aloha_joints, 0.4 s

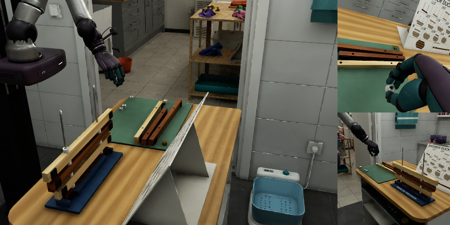R joints -73 38 -66 136 120 12 -61, 433 53 180, 8 14 -99, 86 -52 -1, 9, tips 14 35 124, 24 59 125, 6 59 125, -10 43 56, -22 42 51. Torso joints 752. Base. Camera 1011 -1160 689, -26 86 -44, 96 28 0
[-1.274, 0.665, -1.146, 2.378, 2.093, 0.209, -1.056, 0.09, 0.014, 0.035, 0.124, 0.024, 0.059, 0.125, 0.006, 0.059, 0.125, -0.010, 0.043, 0.056, -0.022, 0.042, 0.051, 0.752, 0.000, 0.000, 0.000]

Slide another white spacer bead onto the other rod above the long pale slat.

[-0.963, 0.425, -1.226, 2.338, 1.752, 0.259, -1.124, 0.00, 0.015, 0.047, 0.120, 0.022, 0.053, 0.123, 0.006, 0.053, 0.122, -0.010, 0.043, 0.056, -0.022, 0.042, 0.051, 0.753, 0.000, 0.000, 0.000]
